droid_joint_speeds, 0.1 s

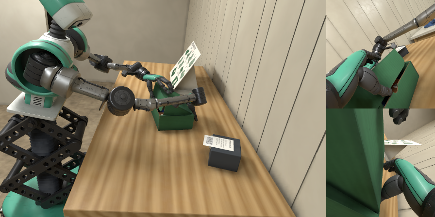R joints 79 12 -43 38 97 -71 -95, 700 -35 51, 30 32 -90, -14 95 29, 96, tips 14 -13 122, 21 105 124, 4 107 125, -12 107 122, -28 105 102. L joints 53 45 -53 120 37 -28 28, 536 -25 125, 38 -53 -75, -55 53 -65, 93, tips 16 5 124, 21 -103 125, 4 -104 125, -13 -104 122, -28 -102 104. Torso joints 168. Base. Camera 357 -1090 589, 16 88 -44, 99 -14 9

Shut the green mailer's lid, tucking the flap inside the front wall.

[0.00, 0.00, 0.00, -0.01, 0.00, 0.00, -0.01, 0.00, 0.000, 0.000, 0.000, 0.000, 0.000, 0.000, 0.000, 0.000, 0.000, 0.000, 0.000, 0.000, 0.000, 0.000, 0.000, -0.03, -0.03, 0.03, 0.02, -0.09, -0.09, 0.04, 0.03, 0.000, 0.000, 0.000, 0.000, 0.000, 0.000, 0.000, 0.000, 0.000, 0.000, 0.000, 0.000, 0.000, 0.000, 0.000, 0.000, 0.000, 0.000, 0.00]
